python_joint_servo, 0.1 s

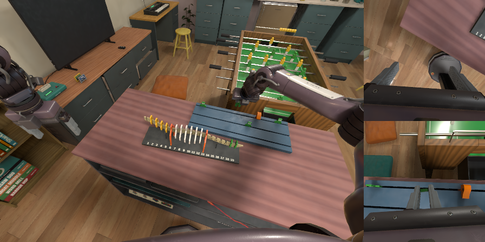R joints 77 49 -86 69 -53 -24 -61, 690 -379 134, 51 -16 -84, -30 -95 0, 17. L joints 136 58 -136 100 -81 21 124, 472 366 266, 0 0 -100, 0 -100 0, 110. Torso joints 830. Base. Head -7 50. Camera 134 -8 677, 64 -7 -77, -11 -99 0
right.servo_j([1.342, 0.860, -1.506, 1.204, -0.922, -0.416, -1.065])
right.gripper.move(0.017)
left.servo_j([2.370, 1.018, -2.380, 1.749, -1.409, 0.363, 2.168])
left.gripper.move(0.110)
torso.move(0.830)
base.move(0.000, 0.000, 0.000)
head.move(-0.114, 0.869)

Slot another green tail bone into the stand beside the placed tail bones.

right.servo_j([1.374, 0.973, -1.495, 1.370, -0.944, -0.356, -1.163])
right.gripper.move(0.000)
left.servo_j([2.370, 1.017, -2.380, 1.748, -1.409, 0.363, 2.168])
